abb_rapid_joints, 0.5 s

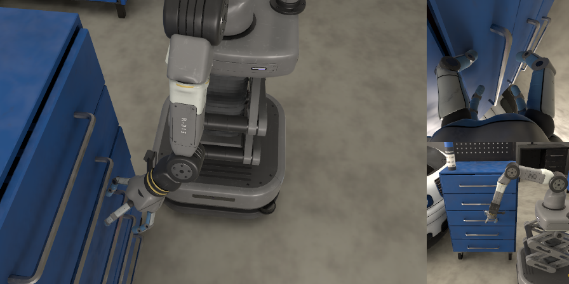R joints 6 70 92 -91 37 24, 449 -182 94, 20 -62 -76, 61 68 -40, 84, tips 0 -51 123, 47 0 123, 0 47 123, -46 0 123. Torso joints 33. Camera 774 46 886, -56 -5 -83, -11 99 1
MoveAbsJ [5.9,69.7,92.1,-91.1,36.8,23.7], vmax, fine, tool0;
g_MoveTo 84.2;
Set_thumb [0.0,-50.8,122.8];
Set_index [46.8,0.0,123.4];
Set_middle [0.0,46.8,123.1];
Set_ring [-46.5,0.0,123.2];
Set_torso [32.5];

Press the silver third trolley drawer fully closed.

MoveAbsJ [7.1,69.9,91.7,-92.0,36.4,23.3], vmax, fine, tool0;
g_MoveTo 80.3;
Set_thumb [0.0,-46.6,123.4];
Set_index [46.9,0.0,122.7];
Set_middle [0.0,46.8,123.2];
Set_ring [-46.8,0.0,123.2];
